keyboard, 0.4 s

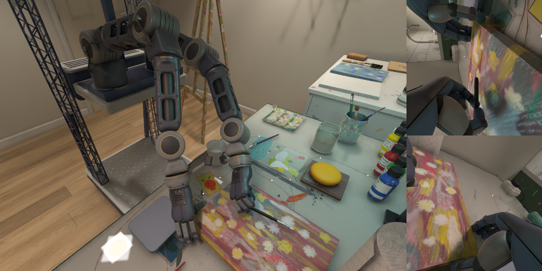R -23 503 289, 25 97 1, 1 0 -100, 57, tips 13 5 104, 18 72 105, 3 79 105, -10 79 102. L 126 486 317, 51 77 -38, 51 9 86, 0, tips 14 -29 90, 16 -43 91, 6 -38 53, -8 -36 47. Camera 519, 0 60 80, 100 0 0

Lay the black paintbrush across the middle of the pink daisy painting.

R> x1 L> f11 l1
